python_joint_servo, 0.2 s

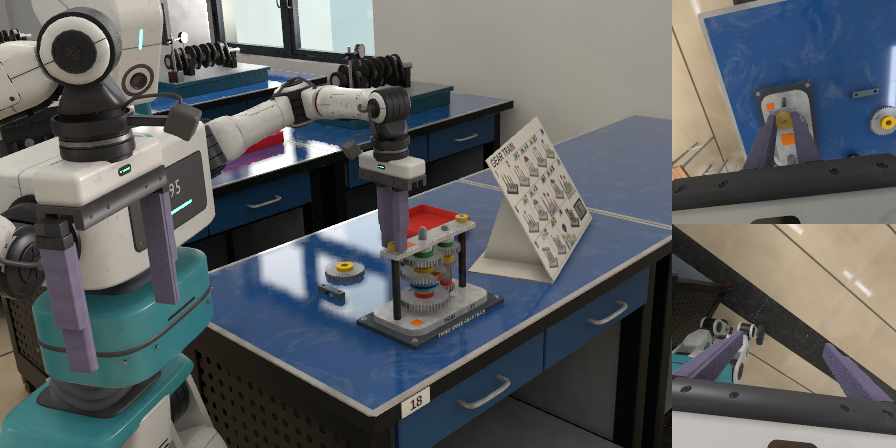R joints -4 121 34 101 -52 109 -152, 333 -384 398, 0 0 -100, 0 -100 0, 128. L joints 115 79 -106 117 -82 96 -82, 371 376 186, 0 0 -100, -87 50 0, 24. Torso joints 357. Base. Camera 769 -944 731, -34 88 -34, 94 34 -6
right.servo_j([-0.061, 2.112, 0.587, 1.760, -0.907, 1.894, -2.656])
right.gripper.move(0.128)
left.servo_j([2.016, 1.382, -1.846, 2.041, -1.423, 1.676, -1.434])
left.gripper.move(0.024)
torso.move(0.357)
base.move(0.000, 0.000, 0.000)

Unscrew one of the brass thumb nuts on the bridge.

right.servo_j([-0.061, 2.111, 0.586, 1.760, -0.907, 1.895, -2.657])
left.servo_j([1.993, 1.382, -1.820, 2.046, -1.426, 1.680, -0.913])
left.gripper.move(0.013)
